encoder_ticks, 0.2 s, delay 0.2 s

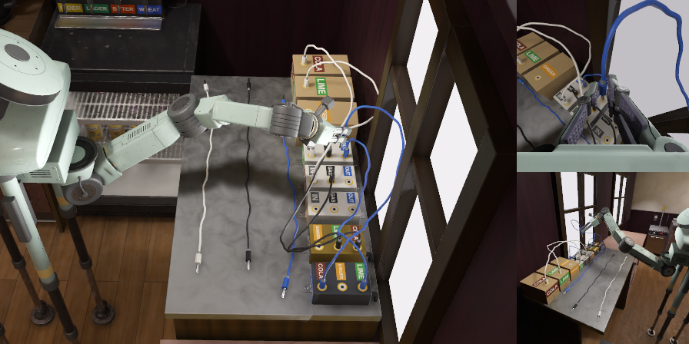R joints -23 115 71 61 129 100 -66, 938 16 291, 64 48 -60, 63 -78 4, 15. Torso joints 607. Base. Camera 693 -1164 1433, 2 67 -74, 100 0 3
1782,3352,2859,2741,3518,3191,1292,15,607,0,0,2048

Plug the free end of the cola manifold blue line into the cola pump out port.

1890,3294,2997,2689,3618,3248,1128,0,607,0,0,2048
